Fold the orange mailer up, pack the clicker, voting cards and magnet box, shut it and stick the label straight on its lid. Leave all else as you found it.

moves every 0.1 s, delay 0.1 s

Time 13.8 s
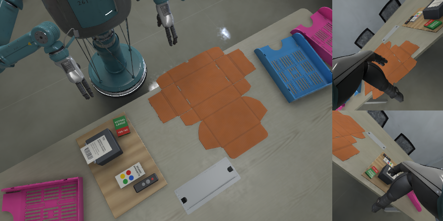C570 R422689347500600500550500413096t515488623i521606624m504606625e341665361 L503694413500600500450500587096t515512623i521394624m504394625e524691480

hold
L501500499
L507499495500499500500
L516498489500497500500
L526497483500496500500e500497493
L536496478501495499500e500497490
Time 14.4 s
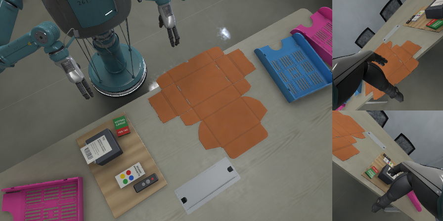C570 R422689348500600500550500413096t515488623i521606624m504606625e341665361 L508693410500600500448500585096t515512623i521394624m504394625e525690479

L544495476501494499500e501495488
L550495476501494500500e502494488
L553497478501494501500e502494488
L554498482501494501500e502493489
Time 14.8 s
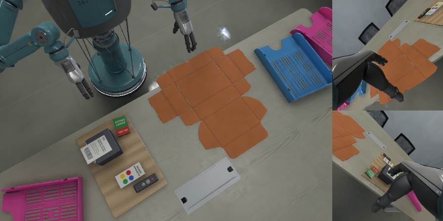C570 R422689347500600500550500413096t515488623i521606624m504606625e341665361 L528691400499600503441498581096t515512623i521394624m504394625e526688473

L552500487501494501500e501493489
L546502491501495501500e501494491
L538503494501496501500e501495492
L528503497501497501500e501496494
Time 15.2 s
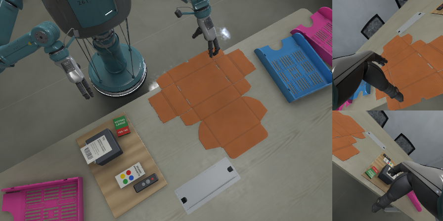C570 R422689348500600500550500413096t515488623i521606624m504606625e341665361 L549692395496600505435494576096t515512623i521394624m504394625e526685468

L518502499e500498497
L509501499
hold
L500500500
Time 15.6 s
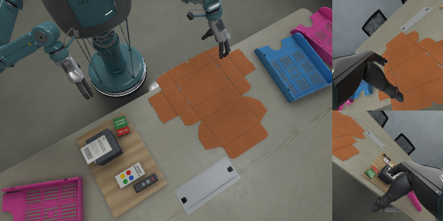C570 R422689348500600500550500413096t515488623i521606624m504606625e341665361 L555692395495600505433493574096t515512623i521394624m504394625e526684467

hold
hold
R501500499
R504498496
R510494490499499499500
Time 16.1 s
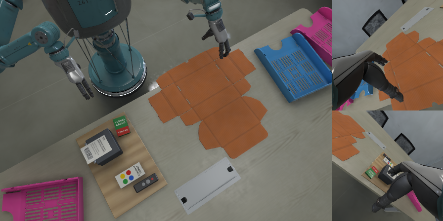C570 R423689347500600500550500413096t515488623i521606624m504606625e342665360 L555692395495600505433493574096t515512623i521394624m504394625e526684467

R516491482497499497500e514506498
R521488475497499496500e521509498
R526486471497499497500e527506496
R530484467496499497500e532504496
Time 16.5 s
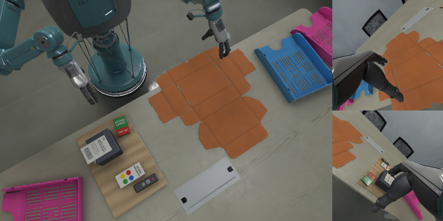C570 R432684337504600496551495414096t515488623i521606624m504606625e351667359 L555692395496600505433493574096t515512623i521394624m504394625e526684467

R531484465497498497500e536506498
R531487464498498497500e539506500
R531492465498498498500e541504502
R531497469499497500500e542504505
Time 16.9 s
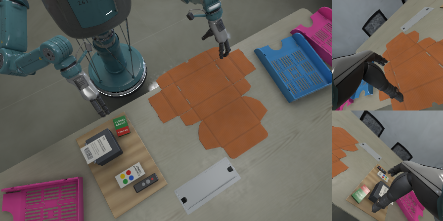C570 R446678322508600494553491416096t515488623i521606624m504606625e367669359 L555692395496600505433493574096t515512623i521394624m504394625e526684467

R529503475501497501500e543504507
R528511481502496503500e541503510
R526516487503495504500e538502511
R524519493503494504500e534501512
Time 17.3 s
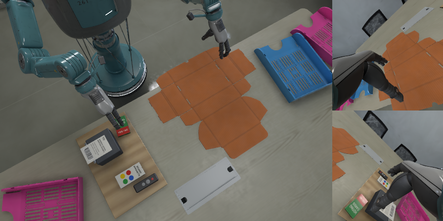C570 R458682313504600499559497419096t515488623i521606624m504606625e385670363 L555692395496600505433493574096t515512623i521394624m504394625e526684467

R521521499503494505500e529500512
R518520503503495505500e524499511
R515517504503495504500e519500509
R511512504502496502500e513500506
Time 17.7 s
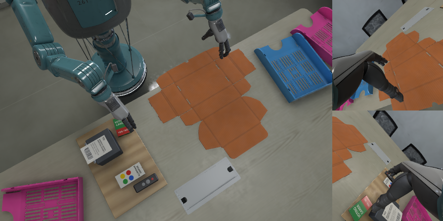C570 R466691314497600504565505425096t515488623i521606624m504606625e396669368 L555692395495600505433493574096t515512623i521394624m504394625e526684467

R506507503501498501500e507500504
hold
hold
hold
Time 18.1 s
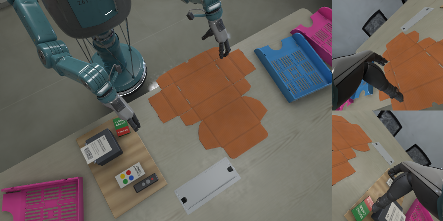C570 R467692315496600505567507426096t515488623i521606624m504606625e398669369 L555692395495600505433493574096t515512623i521394624m504394625e526684467

hold
R500501500 L500501500
R500506500e502507500 L500506500e500506499
R500515499500500501500e504518499 L500514499e501516497
R501523499e504528498 L501522499e502524497
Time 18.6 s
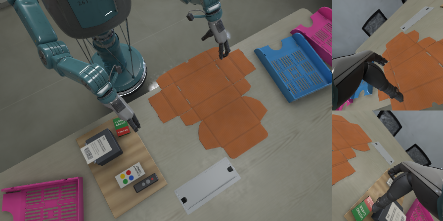C570 R467696315495600505567507426096t515488623i521606624m504606625e399673369 L555695395495600505433493574096t515512623i521394624m504394625e526687467

R501528499e503532498 L501527499e502528498
R500526500e503532498 L500526500501500500500e502527498
R500522501e503529497 L499522500e502525497
R500519500e503527496 L500520500e503523498
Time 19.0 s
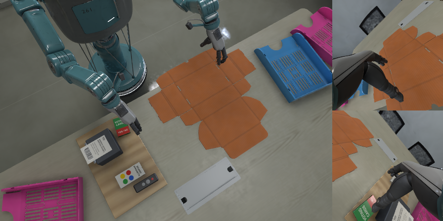C570 R467707315495600505567507426096t515488623i521606624m504606625e400687368 L555707394495600506433492574096t515512623i521394624m504394625e527699466

R500518500e503526496 L500518500e504523498
R499514501e504526496 L500514501e504522497
Re504519496 L500506501499500500500e504516496
hold
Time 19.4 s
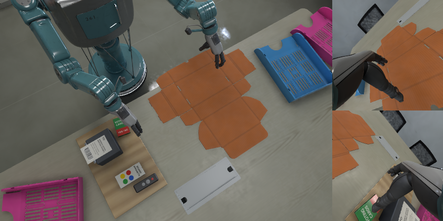C570 R467713315495600505567507426096t515488623i521606624m504606625e401698366 L555713394495600506433493574096t515512623i521394624m504394625e529708465

R500498501
hold
L500502500
hold
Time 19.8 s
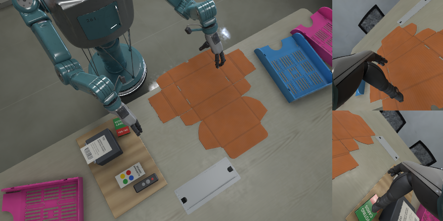C570 R467712315495600505567507426096t515488623i521606624m504606625e401698366 L555712395496600505433493574096t515512623i521394624m504394625e529708465

B500503499
R500500500 B500512496
B501524492
B502536488
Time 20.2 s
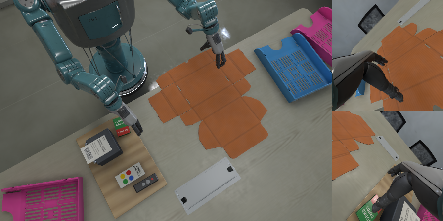C570 R469712317495600505566507425096t515488623i521606624m504606625e405698368 L559712395496600505434493575096t515512623i521394624m504394625e533708466

B503545485
B503553482
B503558480
R501500500 B503562479
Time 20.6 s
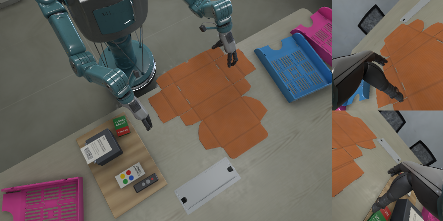C570 R481712324495600506561507421096t515488623i521606624m504606625e419698379 L575712397496600506438493579096t515512623i521394624m504394625e553708469

B503563479
B503561480
B503557481
B503552482
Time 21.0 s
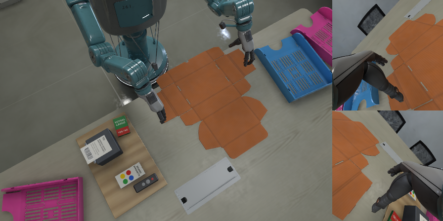C570 R496712331496600506556507418096t515488623i521606624m504606625e438697390 L594712399496600506444493582096t515512623i521394624m504394625e577708472

B503545485
B502535488
B501524492
B500512496
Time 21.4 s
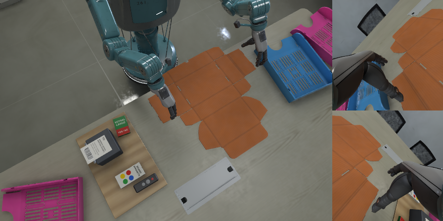C570 R506712335496600506553507416096t515488623i521606624m504606625e449697396 L606712399496600506447493584096t515512623i521394624m504394625e592708472

hold
hold
hold
hold
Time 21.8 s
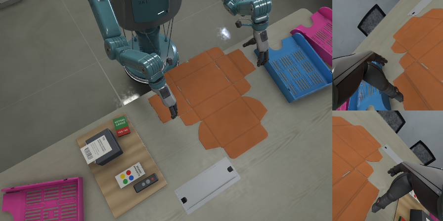C570 R505712335496600506553507415096t515488623i521606624m504606625e450697396 L606712399496600506447493585096t515512623i521394624m504394625e592708472

hold
hold
R499523500e488509501 L499523500
R498546501e478518502 L499546499
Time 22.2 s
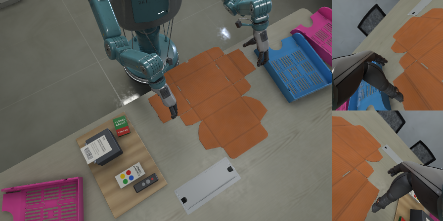C570 R506715335496600506553507416096t515488623i521606624m504606625e448699397 L606716399496600506447493584096t515512623i521394624m504394625e591709474

R497557501e480523507 L499556499
R498554501500501499500e488522511 L499553499
R499543501 L499543500
R497530503 L498531503
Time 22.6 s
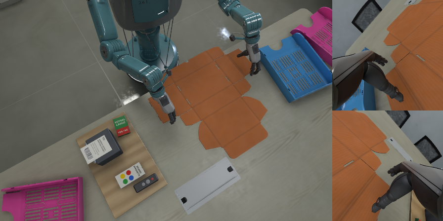C570 R505738336496600506552507415096t515488623i521606624m504606625e442707400 L606738398496600506447493584096t515512623i521394624m504394625e587718482

R491516513e482513505 L490516512
R485505524e469513503 L482505522
R482502530e468514506 L478501528
R482502530 L477501527
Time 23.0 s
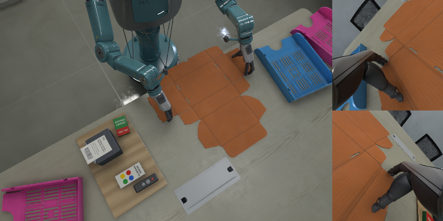C570 R499742344497600505552506415096t515488623i521606624m504608625e431713402 L599742406497600505447494585096t515512623i521394624m504392625e585722490

R480501526 L476501522m500502501
R475501520m500498501 L474501515501501501500
R470501510501501500500m500497501 L471501504501502501500m500503501
R465501502501502501500 L468501495501503501500
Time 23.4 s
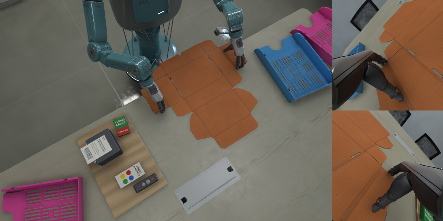C570 R489742352497600505552505415096t515488623i521606624m504608625e420718407 L589742412497600505448494585096t515512623i521394624m503392625e582725495

R462501497502503501500 L466501488501503500500
R460501494502503501500m500497500 L466501485501503500500m501503500
R459502493501503501500 L465501483501504501500
R462501493501503501500 L468500484501504501500i500501500m502502500
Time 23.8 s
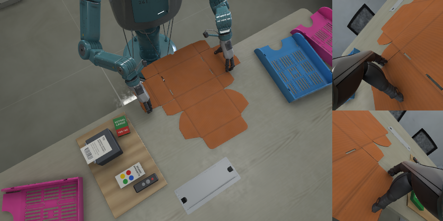C570 R473742351497600505549506413096t515488623i521606624m505606625e408718409 L574742406497600505451494587096t515512623i521394624m503394625e576728488

R478494492 L486493489
R494487491m499499501 L505487494
R502488494500501500500m499501500 L509489497i500499500m500499500
hold
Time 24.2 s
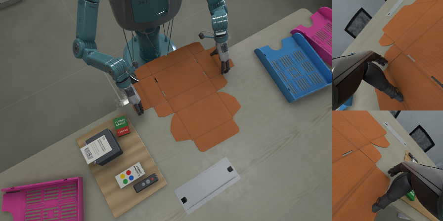C570 R468738348497600506547507412096t515488623i521606624m504605626e406716408 L572738403497600506453493588096t515512623i521394624m505395625e576726482

L500499500m499498500
Rm500501500
R500498500t500502501i500497501m500497500 L502498500
R501486501499497498500t500508501i500492501m500491500 L505487502499502500500
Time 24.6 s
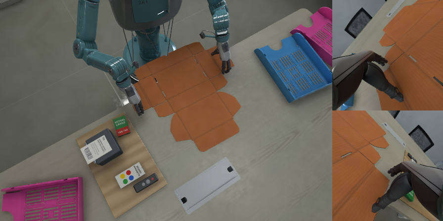C570 R468738348497600506547507412096t515488623i521605624m504605625e406716408 L573738403497600506453493588096t515512623i521394624m504394625e576726482

R503475503498494496500t500512501i500489501m500488500 L511477505498505500500
R505479506497491493500t500513501i500488500m500488500 L521483509496510499500
R506491509496488491500i500489500m500488500 L529495513494514499500
R506497510495486490500i500489500m500488500 L532501515493516499500
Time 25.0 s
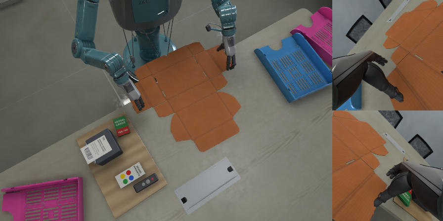C570 R470730350506600502558498419071t515503626i521590625m504590625e403716409 L581731407498600500466499594096t515512623i521394624m504394625e583723489

R507497510494485490500t500503498i500488500m500488500 L533501515492516499500
R507497509494485490500t500508499i500489500m500488500 L534501515492516499500
R507497509495485489500t500510500i500488500m500488500 L534501515493515499500
R507498509495485489500t500511500i500495500m500495500 L533502514493515499500
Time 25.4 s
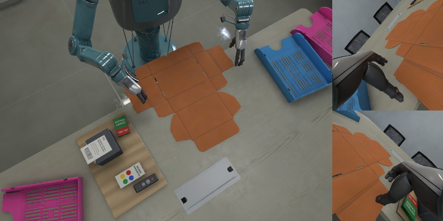C570 R474729354522598496573481434049t515510624i521575626m504574625e397718414 L595732413499599489489510599096t515512623i521394624m504394625e589720505

R506498508495486490500t500511500i500494500m500495500 L533502514493516499500
R506498509495486490500t500511500 L534502515493516499500
R507497509495486490500t500505499i500493499m500496499 L531501514493514498500
R507497509495485489500t499500500i500499500m500499500 L519501508495509499500
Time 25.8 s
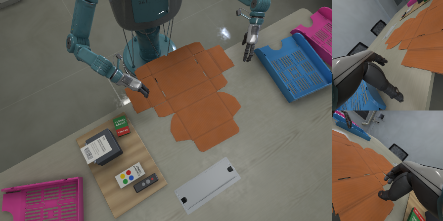C570 R477727358537593495581465453031t515523624i521568625m504569625e394719418 L609732419497598479512521597096t515512623i521394624m504393625e592715514

R507498508495485489500t500501500i500499500
R507498508495485490500t501511498i500495499m500497499 L500500500
R507498508495486490500t500502500i500501500m501500500
R507498508495486490500t500499500m500501500 L500500500
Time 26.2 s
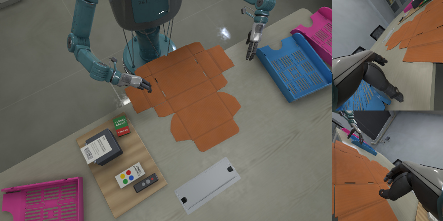C570 R481726361552585498582449475023t516528623i521565625m504567625e395721419 L611732419496597478515523596096t515512623i521394624m504393625e592715514

R507498508495485490500
R508498508494485490500
R508498508494485490500
R507498508495485490500
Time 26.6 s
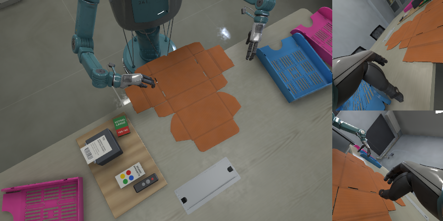C570 R484725365564577505577436497030t515524624i521569625m504569625e400723419 L611732419496597478515523596096t515512623i521394624m504393625e592715514

R507498508495486490500
R505498505497492494500
R502499502499497498500
R500500500
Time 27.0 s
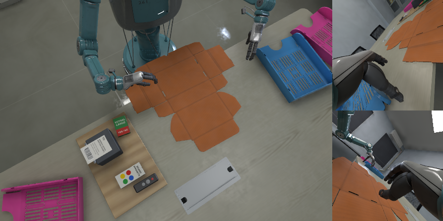C570 R486724368570570510570429510030t515524624i521569625m504569625e404724417 L611732419496597478515523596096t515512623i521394624m504393625e592715514

hold
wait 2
Lt505497501i500498499
Lt533476502i502487494m500492499
Lt556446489i503477488m500478494
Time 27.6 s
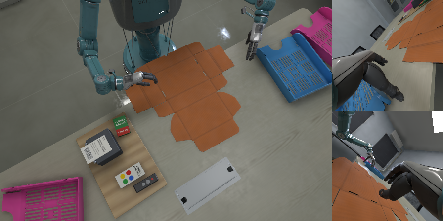C570 R486724368570570510570429510030t515524624i521569625m504569625e405724417 L611732419496597478515523596096t527506625i521392623m504391625e592715514

Lt551421468i505467476m500468488
Lt514413454m500470485
Lt486436462i503485486m501480487
Lt478466480i501494493m501488489
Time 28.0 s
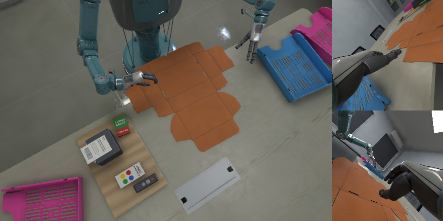C570 R486724368570570510570429510030t515524624i521569625m504569625e404724417 L611732419496597478515523596036t572409581i526362603m504354610e592715514

Lt485488494i501496495m500492492
Lt492495498i500499498
Li500496495 B499502497
B496511486
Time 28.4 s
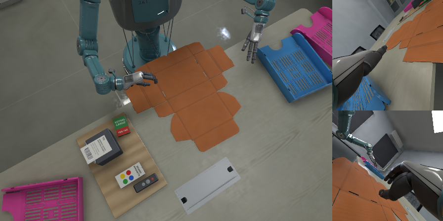C570 R486724368570570510570429510030t515524624i521569625m504569625e404724418 L611732419496597478515523596027t556396574i526361603m504346602e592715514

B492525471
Lt501500500 B488537457
B486547447
Lt499500500 B485553439
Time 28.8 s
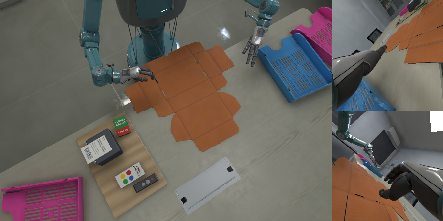C570 R482724376571570501570429501030t515524624i521569625m504569625e407724436 L612732412494597478527522594028t557396574i526360601m504346602e605715508

Lt497499500 B484557435
Lt496499500i501497496 B484557434
Lt499500500 B484554437
B486548444
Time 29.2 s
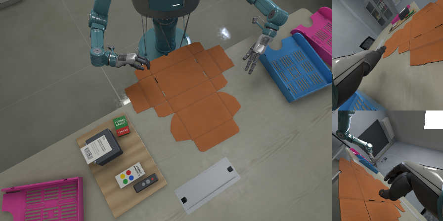C570 R477724392570570487569429487030t515524624i521569625m504569625e416724465 L612732400489597480545522586027t553395574i526360601m504346602e625715496

B488539454
Lt501500500 B491529467
B495516481
hold
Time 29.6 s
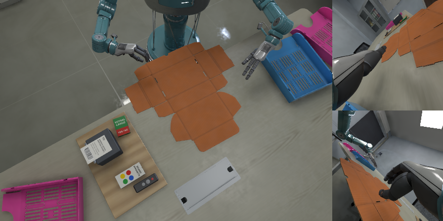C570 R477723400568571479568429480030t515524624i521569625m504569625e424724480 L611732394487597481554523581028t556396574i527360601m504346602e634715487

Li500497496
hold
hold
hold
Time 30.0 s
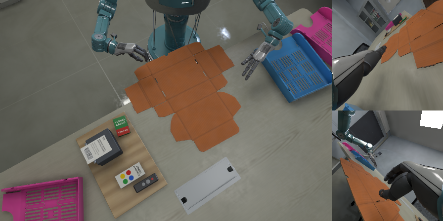C570 R476724400568570479567429480030t515524624i521569625m504569625e423724480 L611732394487597481554523581028t555396574i526360601m504346602e634715487

L500500500
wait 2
R505508512499497494500 L496519493500496500500
R510516524497494488500 L492539486501492499500
R513521528497492486500 L491547484501490499500
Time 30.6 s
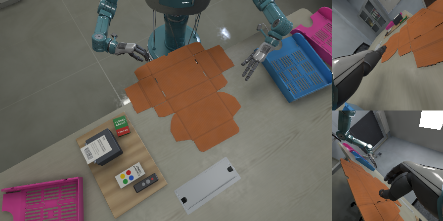C570 R478726403573566481564425483030t515524624i521569625m504569625e426727484 L610738392488598481551522583028t555396574i526360601m504346602e631718487

R513520527497492486500 L492543485501490499500
R514520526497492486500 L494527491
R514522523497492487500 L497509497
R517525516498495492500
